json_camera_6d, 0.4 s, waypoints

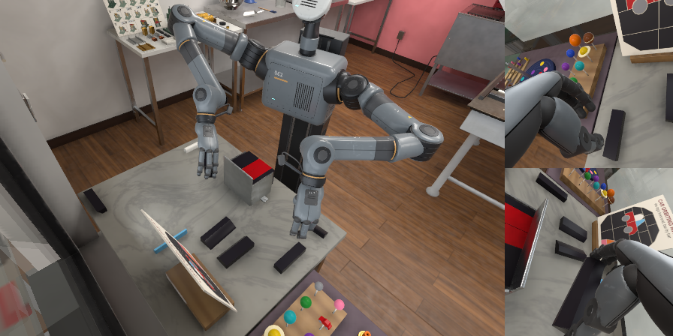R -159 -22 996, -29 72 63, 29 69 -66, 96, tips 17 -17 120, 30 116 119, 6 114 123, -18 102 121. L 124 159 822, -10 62 78, 8 -77 63, 35, tips 16 -21 124, 26 -73 124, 6 -72 125, -13 -41 67. Base. Camera 854, 6 -72 -69
{"right": {"position": [-0.159, -0.022, 0.996], "rotation": [0.912, 0.013, 0.410, 0.289, 0.690, -0.664], "gripper": 0.096, "thumb": [0.017, -0.017, 0.120], "index": [0.030, 0.116, 0.119], "middle": [0.006, 0.114, 0.123], "ring": [-0.018, 0.102, 0.121]}, "left": {"position": [0.124, 0.159, 0.822], "rotation": [-0.992, -0.124, -0.027, 0.079, -0.772, 0.631], "gripper": 0.035, "thumb": [0.016, -0.021, 0.124], "index": [0.026, -0.073, 0.124], "middle": [0.006, -0.072, 0.125], "ring": [-0.013, -0.041, 0.067]}, "base": [0.000, 0.000, 0.000]}

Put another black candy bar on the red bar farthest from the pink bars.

{"right": {"position": [-0.115, -0.021, 0.980], "rotation": [0.954, 0.162, 0.252, 0.073, 0.691, -0.719], "gripper": 0.096, "thumb": [0.016, 0.002, 0.124], "index": [0.028, 0.086, 0.128], "middle": [0.006, 0.097, 0.126], "ring": [-0.017, 0.102, 0.121]}, "left": {"position": [0.125, 0.159, 0.822], "rotation": [-0.992, -0.124, -0.027, 0.079, -0.771, 0.631], "gripper": 0.035, "thumb": [0.016, -0.021, 0.124], "index": [0.026, -0.073, 0.124], "middle": [0.006, -0.073, 0.125], "ring": [-0.013, -0.040, 0.066]}, "base": [0.000, 0.000, 0.000]}
